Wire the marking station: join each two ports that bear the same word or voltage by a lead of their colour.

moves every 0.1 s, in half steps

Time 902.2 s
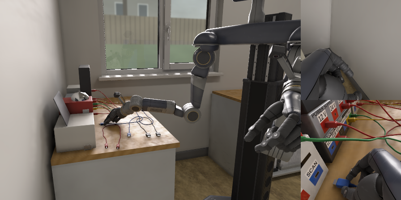C513 R436599529429568483477500597004t516533624i516559626m507543568r491540560l479539554e556581515 L554544345427568502504500600019t515476624i515429625m506457574r490460566l479461560e609576409

R498488498i505472487m500500497r499501497l500501498
R494480497500502500500
R489474494e476494513
R483472490502504498500t504528488m500501498r500501498l500501499
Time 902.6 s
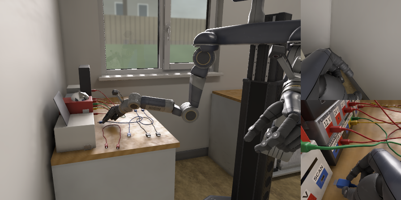C513 R434595528429569484478500598004t515533624i516559626m507544565r490541558l479540553e553580516 L554544345427568502504500600019t515476624i515429625m506457574r490460566l479461560e609576409

R483476490505506497500
R485484490505504497500
R491490495502504498500m500501498r500501499l500501499
R498494498
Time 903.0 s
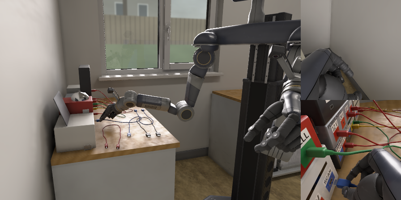C513 R431593526430571488482498598004t515533624i516559626m507545563r490542556l478541551e547579517 L554544345427568502504500600019t515476624i515429625m506457574r490460566l479461560e609576409

hold
Ri506471486
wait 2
R502496500499498504500
R502496500497496508500
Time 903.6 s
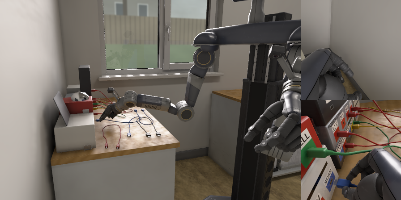C513 R431592526430570488481498598005t515533624i516559626m507545562r490542556l478542551e548579517 L554544345427568502504500600019t515476624i515429625m506457574r490460566l479461560e609576409

R500496500497496506500
R496496499
R492498499
R492502499
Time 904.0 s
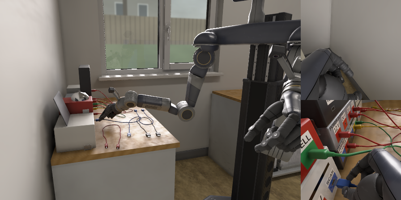C513 R430592526428568486480499598005t515533624i516559626m507545562r490542556l478542551e548579517 L554544345427568502504500600019t515476624i515429625m506457574r490460566l479461560e609576409

R494500497498502502500
R494498497494504501500
R495498495488506498500
R493498495482506496500
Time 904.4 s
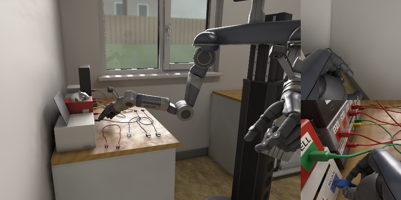C513 R429592526428568485483503598004t514533624i516559626m507545562r490542556l478542551e546578517 L555544346427568503504500600019t515476624i515429625m506457574r490460566l479461560e609576409

R491500495484504496500
R491500495490502499500
hold
R493500495498500500500
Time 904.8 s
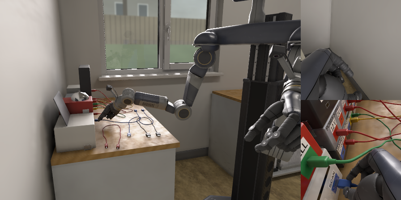C513 R429592526429568482486511598004t512533624i516560626m507545562r490542556l478542551e544578517 L555544346427568503504500600019t515476624i515429625m506457574r490460566l479461560e609576409

hold
hold
R491498491495504509500t507532486i507466483
R487498488490508517500t507537481i508462478
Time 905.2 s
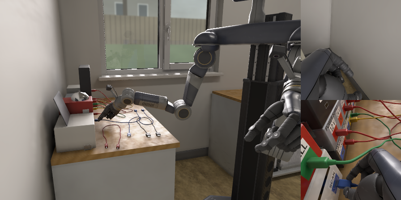C513 R429592526427566482488513598004t511534624i516560626m507545562r490542556l478542551e544578517 L555544346427568503504500600019t515476624i515429625m506457574r490460566l479461560e609576409

R485500488487510520500t508538481i508461478
R486502486487508520500i509460477
R484500482489508519500
R481496479492508515500
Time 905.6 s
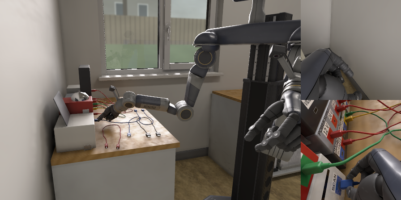C513 R428592525418555484494520598001t506538622i515562626m507545562r490542556l478542551e546578516 L555544346427568502504500600019t515476624i515429625m506457574r490460566l479461560e609576409

R478496481495504509500
R478498483495502505500
R480500485
hold
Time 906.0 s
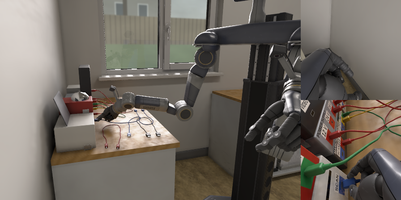C513 R427591525416552486499523597000t504542620i515565627m507545562r490542556l478542551e545578515 L555544346427568502504500600019t515476624i515429625m506457574r490460566l479461560e609576409

hold
Rt515528486i509454475
hold
hold
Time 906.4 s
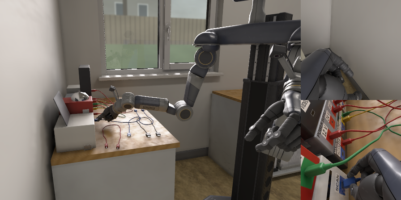C513 R426591524415552487499523597000t503544619i516566627m507545562r490542556l478542551e545578515 L555544346427568502504500600019t515476624i515429625m506457574r490460566l479461560e609576409

R486498486502494502500
R490498485
R490498485502494502500
R488498482
